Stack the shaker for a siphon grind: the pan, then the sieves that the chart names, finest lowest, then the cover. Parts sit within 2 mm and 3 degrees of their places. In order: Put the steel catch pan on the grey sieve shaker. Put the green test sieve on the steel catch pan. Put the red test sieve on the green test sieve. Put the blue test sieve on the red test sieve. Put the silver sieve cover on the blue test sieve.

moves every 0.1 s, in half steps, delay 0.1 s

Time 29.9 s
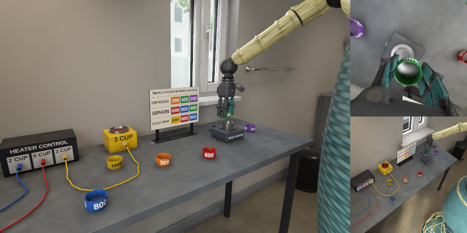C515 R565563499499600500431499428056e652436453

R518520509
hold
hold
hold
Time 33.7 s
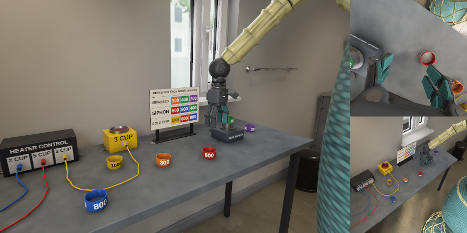C515 R543566457501600500430501428082e628422445

R462566436e406512499
R474560454
R484546473
R494524489
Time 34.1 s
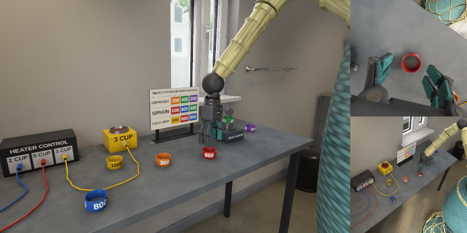C515 R536580444501600500430501428082e607425444

R499506496500500502500
R500500500
hold
hold
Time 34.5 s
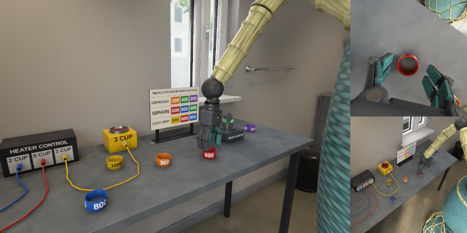C515 R535583443500600500430500428082e604425444

hold
hold
hold
R500500500
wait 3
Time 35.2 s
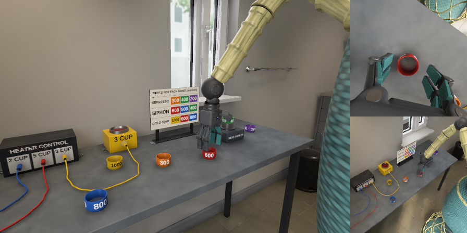C515 R535583443500600500430500428082e604425444

R500518500
R502534502
R500538502e475522509
R500530500e481518508
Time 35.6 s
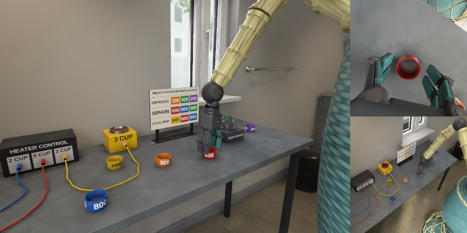C515 R535588443500600500431500428082e601427445

R502522498
R500512500
hold
hold
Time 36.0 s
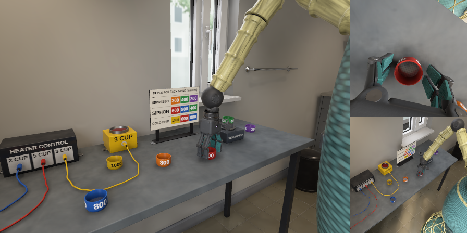C515 R535592443500600500430500428082e598430446

R500500498500500500460
R500500498500500500460
R500500498500500500460
R500500500500500500460
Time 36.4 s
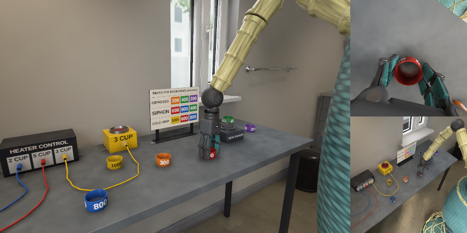C515 R535592443500600500430500428057e597430446

R502496502500500500490
R504474507500500500490
R509450514500500500490
R521430534e587476505
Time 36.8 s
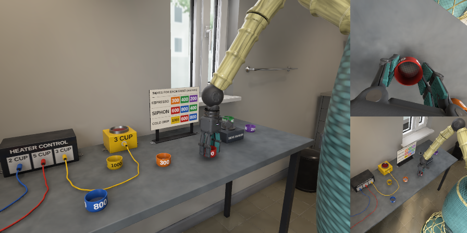C515 R536588444500600500431500428056e599429446

R534422554e610482508
R541426571e616490509
R544434577e607496507
R545440583e599502504
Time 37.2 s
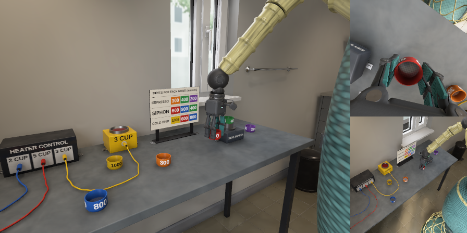C515 R543573457499600500430499428056e621425447

R548444584e588506502
R550450586e580510502
R551456590e572512502
R552464594e566518503
